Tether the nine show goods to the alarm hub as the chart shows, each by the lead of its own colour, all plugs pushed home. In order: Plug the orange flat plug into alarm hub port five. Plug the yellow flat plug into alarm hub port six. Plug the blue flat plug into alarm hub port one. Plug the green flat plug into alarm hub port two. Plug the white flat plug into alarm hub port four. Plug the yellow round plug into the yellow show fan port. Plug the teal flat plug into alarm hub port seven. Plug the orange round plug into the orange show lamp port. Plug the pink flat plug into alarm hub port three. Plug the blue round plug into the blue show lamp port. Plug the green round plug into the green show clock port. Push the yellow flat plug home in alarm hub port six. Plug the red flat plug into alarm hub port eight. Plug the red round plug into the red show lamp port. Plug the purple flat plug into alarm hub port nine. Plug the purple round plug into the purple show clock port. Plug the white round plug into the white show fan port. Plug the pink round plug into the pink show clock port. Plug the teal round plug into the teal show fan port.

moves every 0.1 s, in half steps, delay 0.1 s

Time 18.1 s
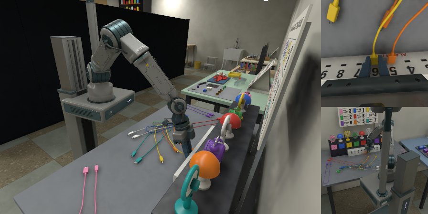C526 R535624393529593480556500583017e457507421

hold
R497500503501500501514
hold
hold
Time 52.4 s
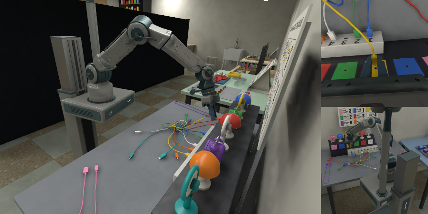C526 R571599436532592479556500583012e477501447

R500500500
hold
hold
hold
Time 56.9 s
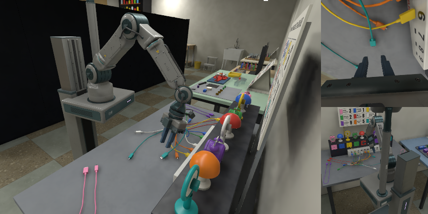C526 R508614398473594481556500417031e471498443

R503574506516498477500e483526448
R504568507512500481500e489530454
R502546504
R500524503
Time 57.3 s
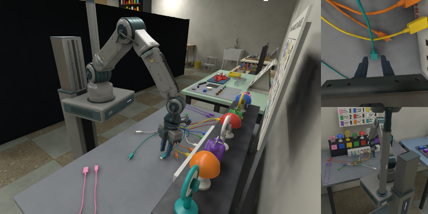C526 R509628399487599491556500417031e468503434

hold
hold
R500500500500500500469
R500500500
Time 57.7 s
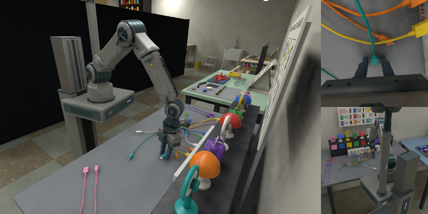C526 R509631399488599492556500417031e469505433

hold
hold
hold
hold
R499488499496488507500
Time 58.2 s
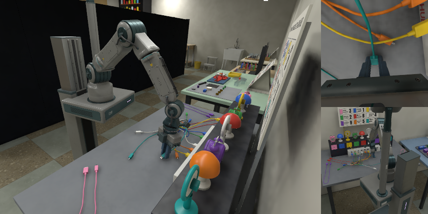C526 R509631399488599492556500417017e469505433

R498474496490476513500
R498456493481460520500
R497446492474446525500
R501442487472438523500
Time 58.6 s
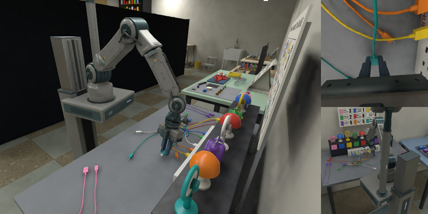C526 R508625398481596479572499431017e471502439

R505450486474434519500e505466556
R509466484479428511500e497470541
R515482484486426506500e491474527
R519494485493426502500
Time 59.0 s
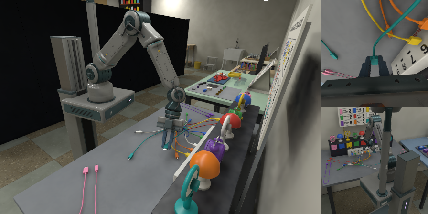C526 R510616395491588453598500481017e472494451

R522502485499426501500
R524504487500426500500
R522506485501428499500
R520508491501442499500e506504505
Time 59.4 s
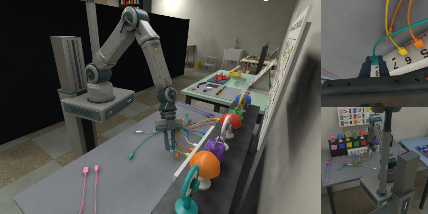C526 R515616392516587454594500534017e471492452

R515508492500458500500e503506494
R514510494500466500500e480506462
R515512490500466500500e460506432
R524520487500458500500e451516412
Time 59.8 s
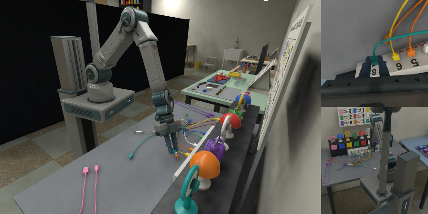C526 R518619390528588461581500559017e468493446

R534524485500450500500
R534524485500452500500
R524520487501462499500
R514512494500480497500
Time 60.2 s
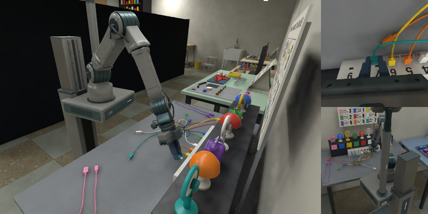C526 R523623388538588471561500579017e462498433

R506504497499494499500
hold
hold
hold
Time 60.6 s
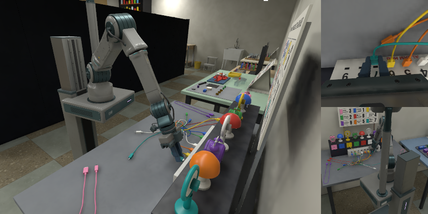C526 R525624387540587472556500583017e459500429

R505502494500498497500
R515502490501498496500
R517502488
R517500491
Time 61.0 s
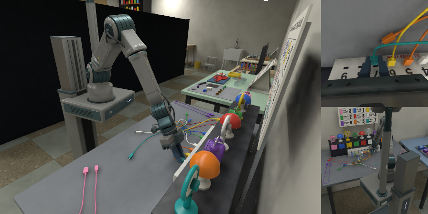C526 R527625386542587473556499583017e459501427

R519500488499500499500
R521500484
R518500484
R512500490
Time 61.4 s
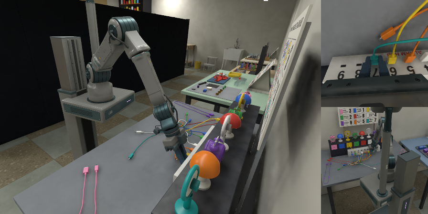C526 R530625384542587474555498583017e463503429

R503500497
R497500500
R496500502
hold
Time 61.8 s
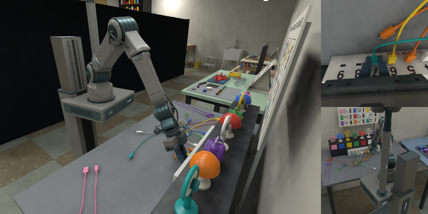C526 R530625384543586473556499583017e461503428

hold
R496500502501500501515
R496500502501500501514
R500498500500500500500
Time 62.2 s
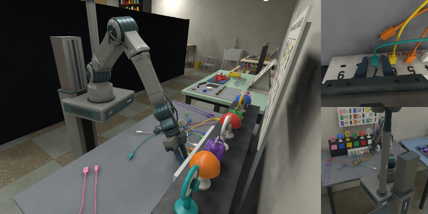C526 R529625384542587473556499583031e462503428

hold
R499496501
R487478507
R478458515500504500500
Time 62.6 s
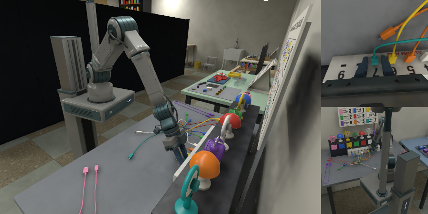C526 R528623385542586473556499583031e461501429

R467450521502520504500
R464458527503536506489
R474476525504546504500e572476622
R476496516506550505500e590506626
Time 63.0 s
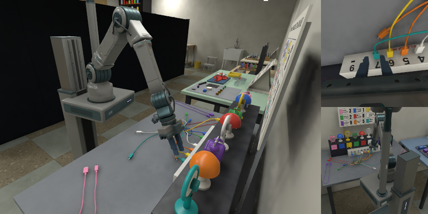C526 R521615389534588467572498569020e467492447

R479506513506554505500
R479510516506560505500
R477508519506562505500e606580650
R486506515504548504500e578576612
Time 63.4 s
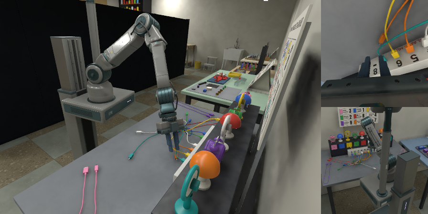C526 R517617392518591462592498539020e482498467

R495504509500528503500e543552565
R492508503501516501500e529542539
R490510505503514503500e532552544
R495510506503514503500e538570553
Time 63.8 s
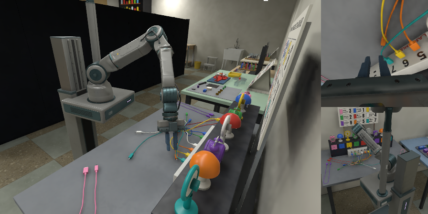C526 R515618394508592461598499519020e494510484

R484516502503516503500e550616566
R486512500501516501500e553666580
R504502507e538662574
R514494508499500499500e514588541
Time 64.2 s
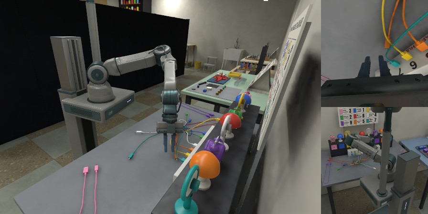C526 R513620394503593462600501508020e503533497

Re503526511
hold
hold
hold
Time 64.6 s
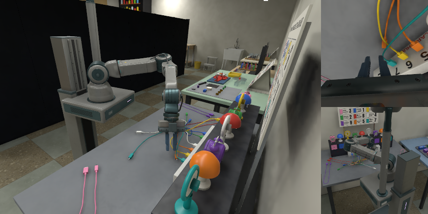C526 R515619395504592462600500509020e505545503

hold
R497514500500492500504
R496530502501482501500
R493538502501478501500
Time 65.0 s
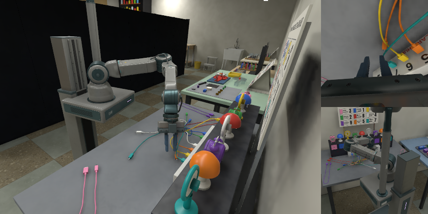C526 R514621395505592462599500513024e505545502

R496534504503478500500
R507522507500486500500
R520508511500494500500
R529502513
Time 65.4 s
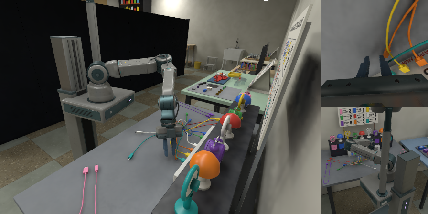C526 R515627396509593463597500525024e505545501

R529498513e499508513
R527500512
R526500511
R517498505
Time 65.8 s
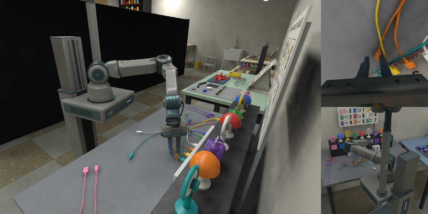C526 R520627399509593464597500525023e505547503

hold
R503498500
hold
R501502499
R501510493
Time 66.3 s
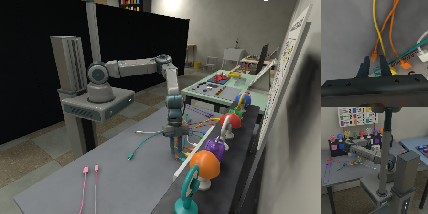C526 R522627400509593464597500525023e505547504

R501520487499502499500
R501522487
R501518493
R500512497
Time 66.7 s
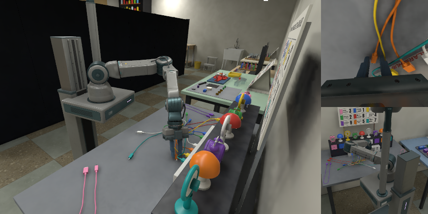C526 R522631398509593463597500525023e506549502

hold
hold
R500502497500502500476
hold
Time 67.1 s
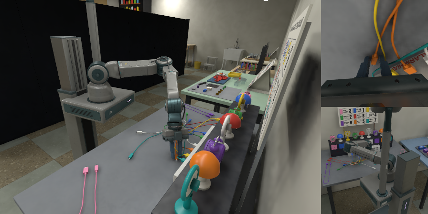C526 R522631398509593463597500524016e506549502

hold
hold
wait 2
R486498498
R472496498
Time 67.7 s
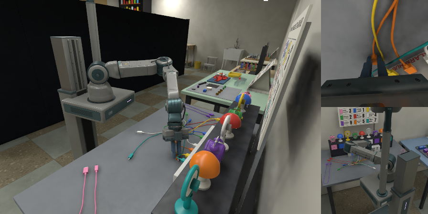C526 R522631398509593463597500524012e506549502

R463496495e500494494
R463490498e499492499
R472464498501496501500e497480503
R483430498501492501500
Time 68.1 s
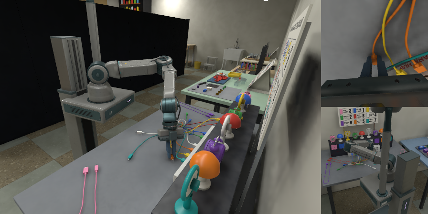C526 R515630397509593463597500524012e506548502

R485402483500486500500
R483392465500478500500e489432471
R472408430500468500500e492442432
R463436405500460500500
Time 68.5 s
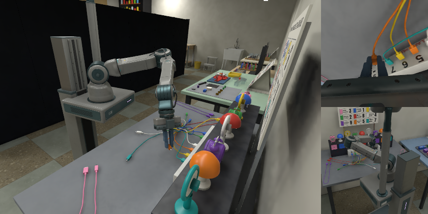C526 R512612394513593464594500534012e504536500

R456458387500456500500
R454466383500456500500e479472362
R457470382500456500500e472486361
R464474384499458501500e463494364
